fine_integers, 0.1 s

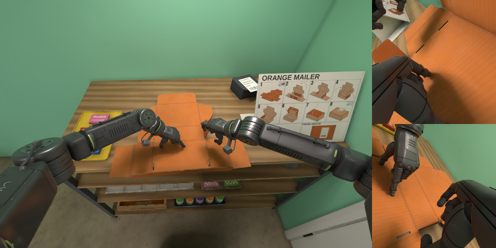R 525 -119 88, 18 14 -97, 76 62 23, 31, tips 13 9 91, 13 70 92, 6 37 62, -8 34 56, -17 33 50. L 535 34 11, 0 2 -100, -3 100 2, 59, tips 12 8 103, 13 -90 103, 5 -37 62, -9 -33 56, -17 -32 50. Base. Head -3 49. Camera 129 -4 631, 65 -3 -76, -5 -100 0
52493,-11869,8842,12987,27310,3080,3145,1268,910,9090,1299,6969,9159,562,3663,6239,-820,3379,5584,-1739,3258,5004,53499,3379,1062,-507,31367,328,5876,1197,797,10268,1283,-9019,10331,489,-3659,6221,-856,-3348,5626,-1746,-3236,5033,0,0,0,-515,8608

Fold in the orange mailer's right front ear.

47827,-17428,7813,14599,26252,3203,3149,1216,911,9091,1279,6979,9237,564,3662,6230,-825,3384,5623,-1713,3260,5005,53310,3354,152,-479,31408,387,5791,1498,566,10367,1542,-9602,10045,487,-3658,6212,-862,-3356,5594,-1764,-3231,5058,8,-10,3,-512,8608
